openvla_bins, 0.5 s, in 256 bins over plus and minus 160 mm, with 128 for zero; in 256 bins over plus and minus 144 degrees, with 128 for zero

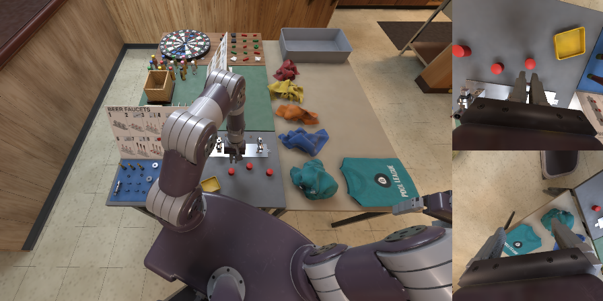R 553 195 534, 0 50 87, -91 -37 21, 94. L 37 46 899, -1 64 77, -100 -2 0, 12. Base. Head 25 60. Camera 921, 0 -50 -87

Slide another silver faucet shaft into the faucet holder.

128 128 128 128 128 128 255 153 147 150 128 128 128 25 128 128 128 128 128
